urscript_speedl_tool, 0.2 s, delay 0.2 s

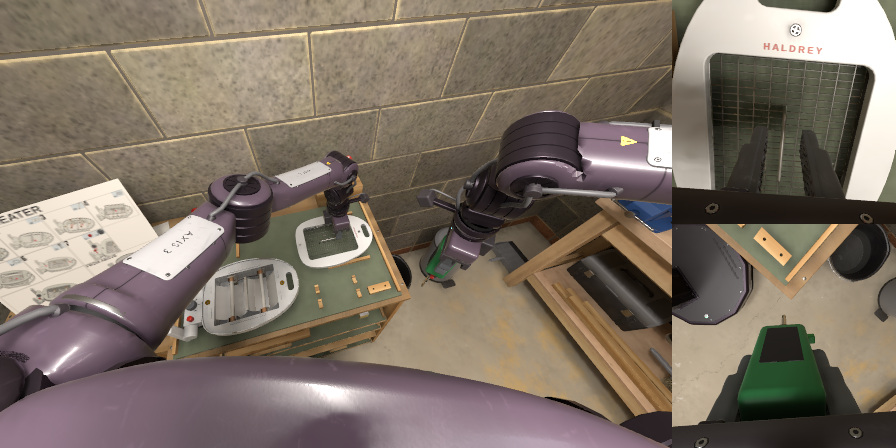R 230 450 231, 0 100 1, 48 -1 88, 42. L 4 678 455, -1 100 0, 25 0 -97, 26. Base. Head 5 54. Camera 741, 0 81 58, 100 0 0

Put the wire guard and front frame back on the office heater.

speedl(in_tool([-0.002, 0.001, 0.000, 0.00, 0.00, 0.00]), a=5) # right
rq_move(183) # right
speedl(in_tool([0.003, -0.002, 0.050, 0.00, 0.00, 0.00]), a=5) # left
rq_move(196) # left
set_base([0.000, 0.000, 0.00])
set_head([0.00, 0.00])
